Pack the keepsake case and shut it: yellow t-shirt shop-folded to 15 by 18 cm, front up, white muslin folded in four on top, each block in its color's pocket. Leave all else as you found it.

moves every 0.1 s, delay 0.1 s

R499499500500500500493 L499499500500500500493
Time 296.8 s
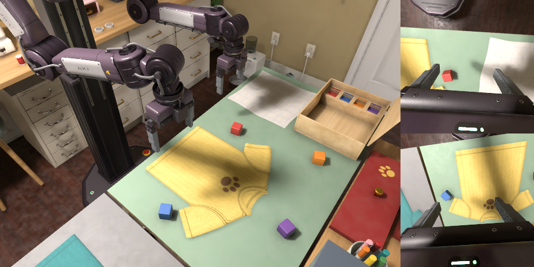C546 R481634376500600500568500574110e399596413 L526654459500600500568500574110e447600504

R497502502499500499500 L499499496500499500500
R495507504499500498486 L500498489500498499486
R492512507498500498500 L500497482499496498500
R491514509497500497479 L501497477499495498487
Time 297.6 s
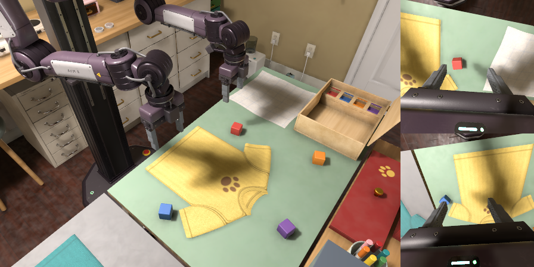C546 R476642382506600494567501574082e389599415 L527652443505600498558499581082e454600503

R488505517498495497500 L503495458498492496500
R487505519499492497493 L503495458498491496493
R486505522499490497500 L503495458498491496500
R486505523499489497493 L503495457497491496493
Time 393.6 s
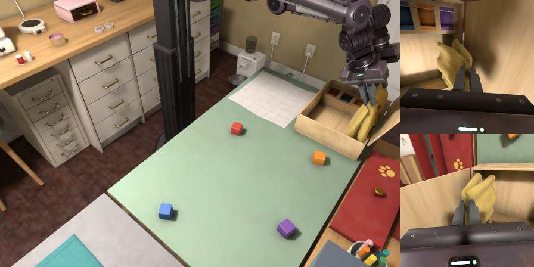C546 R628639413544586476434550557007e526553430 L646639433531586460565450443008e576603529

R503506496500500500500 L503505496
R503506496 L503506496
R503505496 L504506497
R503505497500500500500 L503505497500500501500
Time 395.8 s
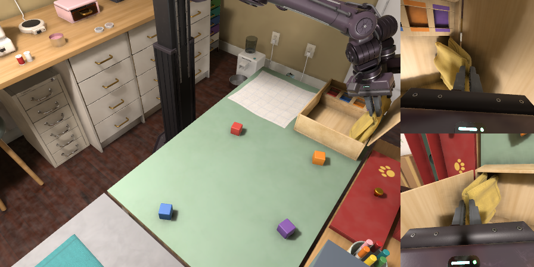C546 R633645409544587476434549557007e532560440 L650645430530587461566452443008e580597524

R494503503 L497503503
R492502505 L495502504
R491501505 L493501505
R489500506501500501500 L491500507
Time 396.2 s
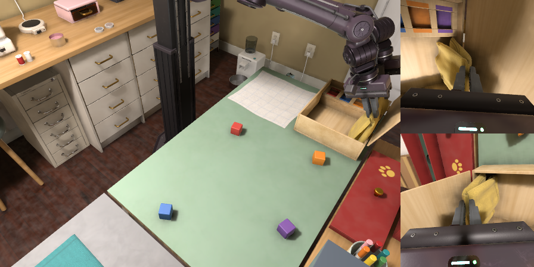C546 R632647410544587476434549557007e531561439 L649647431530587461566452443008e579599526

R488500507 L490500508
R488500509 L489501508501500501500
R488500509501500501500 L490501508
R489501508 L490501508501500501500
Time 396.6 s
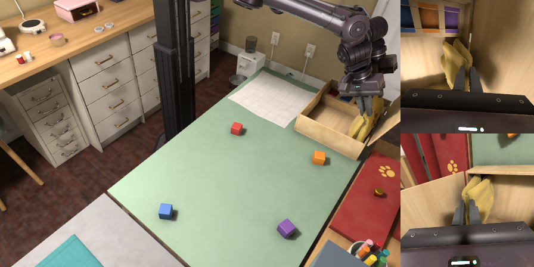C546 R628648413543587477434548558007e528559433 L646648434529587462567452443008e576603529

R489502509501500502500 L489503509501500502500
R488504509502499503500e501499501 L489503509502500503500
R488504509502500503500 L489504509502500503500
R488505509502500503500 L489505509502500503500
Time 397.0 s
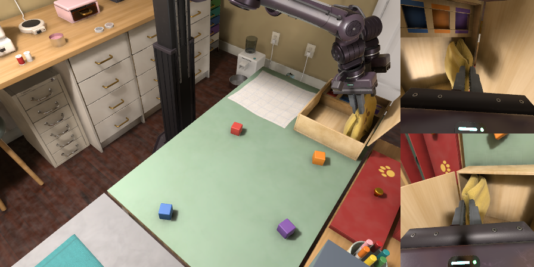C546 R624649416540589479432544559007e526558431 L642649437527589463568455442008e574606531

R488506509503500503500 L488506509503500503500
R488507509503500503500 L488506509503500503500
R488507509503500503500 L489507509502500503500
R488507510503500503500 L489508510503500503500
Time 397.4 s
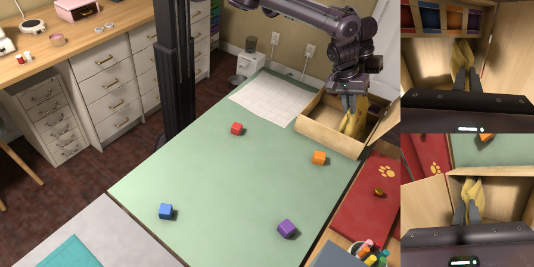C546 R619652420536591482431539560007e525558430 L637652441523591467570461440008e571608532

R487508510502500503500 L489508510503500503500
R487510510502500503500 L488509510502500503500
R487511510503500503500 L488511510502500503500
R488512510503500503500 L488512510503500503500
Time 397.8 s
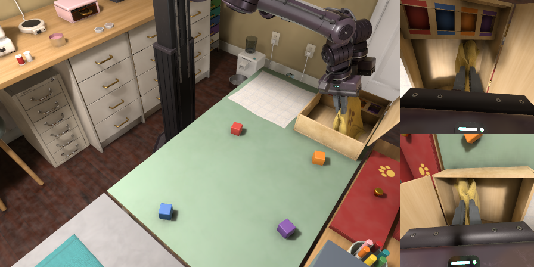C546 R615656424532594486429534562007e524560429 L633656445519594470571466439008e568610534

R488512509502500503500 L488513510503500503500
R488513509502500503500 L489513509503500503500
R489512508503500503500 L490512508503500503500
R490513508503500504500 L490513508503500504500
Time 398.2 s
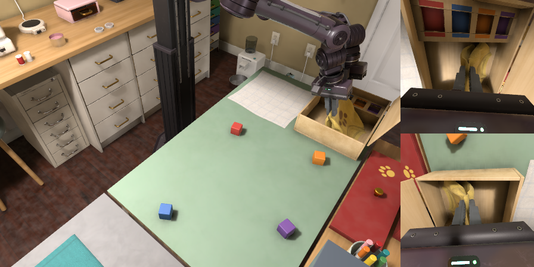C546 R610662428528595489428528563007e523563429 L628662449515596474573472437008e566612536

R490514508503500504500 L490514508503500504500
R490514508503500503500 L490514508503500504500
R491513507503500503500 L491514508503500503500
R491513508503499504500 L492513507503500503500
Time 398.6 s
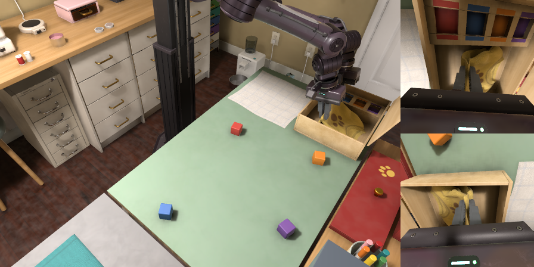C546 R606669431523597494426521564007e524566431 L624668452509597479574479436008e564613536

R492512506503500503500 L493512506503500503500
R493511505502500503500 L494511505502500503500
R494510504502500503500 L494511504502500503500
R494509504502500502500 L495510504502500502500
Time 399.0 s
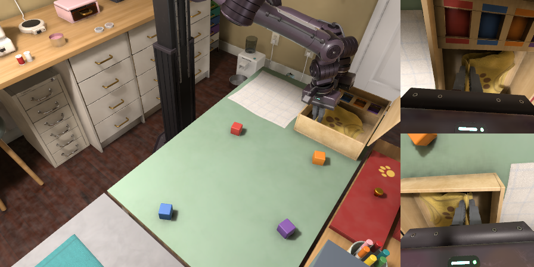C546 R604674434518598498425515565007e525570434 L621674455504598483575485435008e564613536

R494509504502500502500 L496509504502500502500
R495508503502500502500 L496508504502500502500
R496507503 L496506503
R496505502501500501500 L497505502501500501500
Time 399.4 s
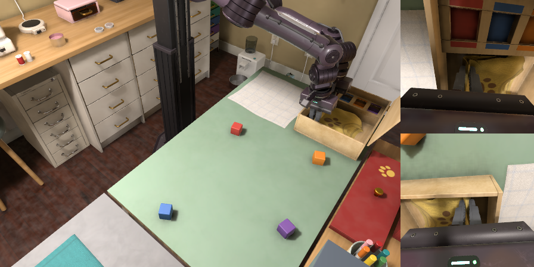C546 R602679435515599501425510565007e526573437 L620679456501599486575490435008e565612535

R496503502 L498503502
L498501501
L498500501
hold
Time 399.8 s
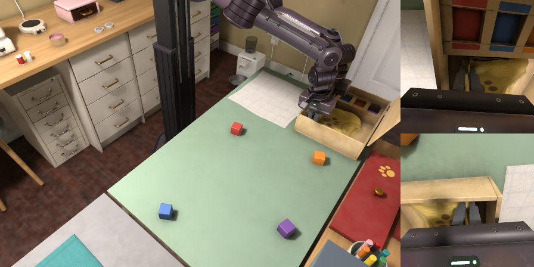C546 R601681436514599502425509565007e527574439 L619681457500599486575491435008e565612535

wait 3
L499500500
R497498501
hold
hold
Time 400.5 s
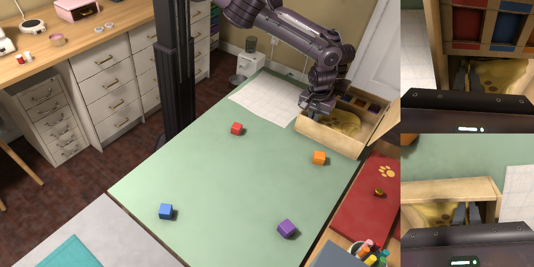C546 R601681436514599502425509565007e527574439 L619681457500599486575491435008e565612535

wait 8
R497499500500500500508 L499499500500500500507
R498499500500500501515 L499499500501500501514
R498498500501500501500
R498498501 L500498501
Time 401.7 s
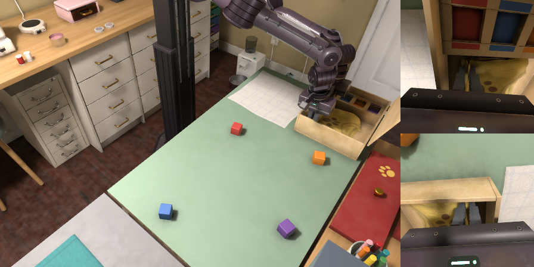C546 R601681435513599502425509565007e527574439 L619681456500599487575492435008e565612534

hold
R498497501500500501500 L499497500
R498495501 L499496500500500501500
R498494501500500500500 L499494500
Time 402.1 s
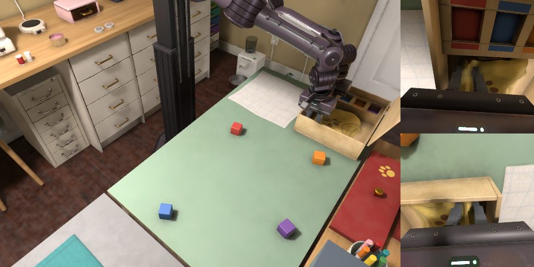C546 R601680435512599503425507565022e528574440 L619680456499599487575492435022e565612534

R497492500 L499492501
R497489501 L499489500
R498487501 L498487501
R498486500e501490496 L498486501
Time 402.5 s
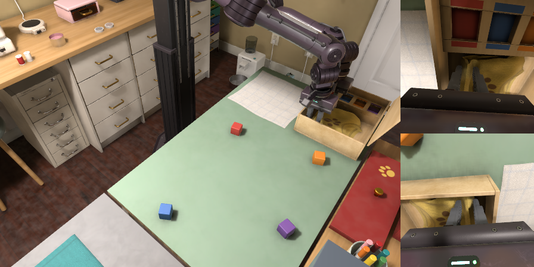C546 R601677436512599503425507565022e527572438 L620677456498599487575493435022e565612533

R498485500 L499487501
R498485501 L499486500
R498485501 L499484500500500499500
R498483500500500499500 L499483500
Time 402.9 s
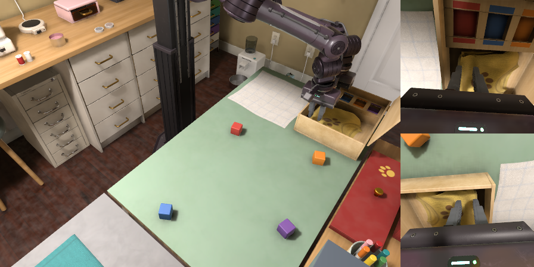C546 R601671436512599503425507565022e526567434 L620671456498599487575493435022e564612533

R499480499499500498500 L500481500499500499500
R500479499 L501478499499500498500
R501478499498500499500 L501477499499500498500
R501478500498500498500 L501478499498500498500
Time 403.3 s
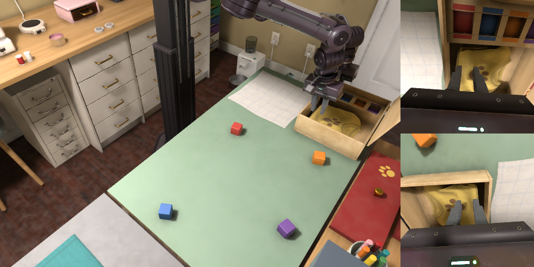C546 R602663435514599502425509565022e524563430 L620663456500599486575491435022e562612532

R500480499499500498500 L501480499
R500483499499500498500 L500483499499500498500
R500487499 L500487499
R499491500499500499500 L500492500499500499500
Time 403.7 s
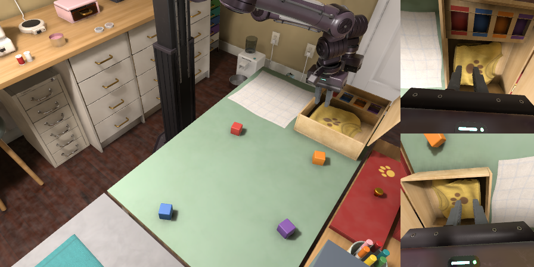C546 R603655434517599500425513565022e522558426 L621655455503599484575487435022e561612531

L500495500
R499498501
hold
hold
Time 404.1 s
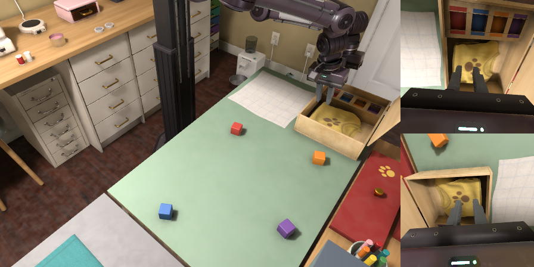C546 R603653434518598499425514565022e521557425 L621653455504598483575486435022e561612531

hold
hold
R499500501 L499499501
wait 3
B503499500
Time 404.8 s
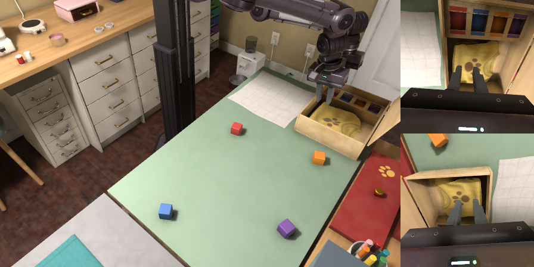C546 R603653434518598499425514565022e522557425 L621653455504598483575486435022e561612531

B511497500
B520495500
R501501498 B524494500
B521494500
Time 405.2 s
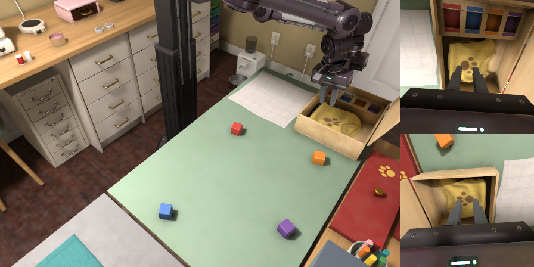C546 R606652430518598499425514565022e524557422 L624652451504598483575486435022e564612527

B512496500
hold
hold
hold
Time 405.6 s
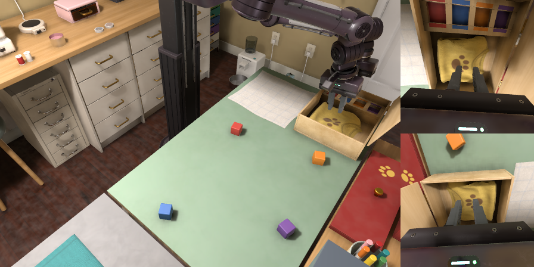C546 R609653425518598499425514565022e528557416 L627653446504599483575486435022e567613522

hold
hold
hold
hold
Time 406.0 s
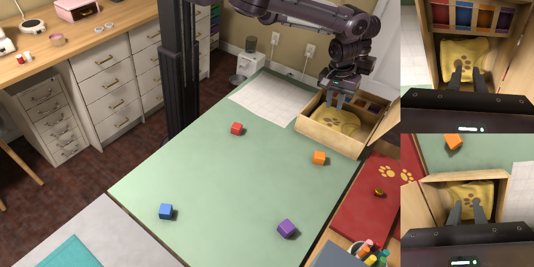C546 R609653426518598499425514565022e528557417 L627653447504598483575486435022e567612523

hold
hold
R495498500 L499499500499498500500
R493499498 L500501498499495500500
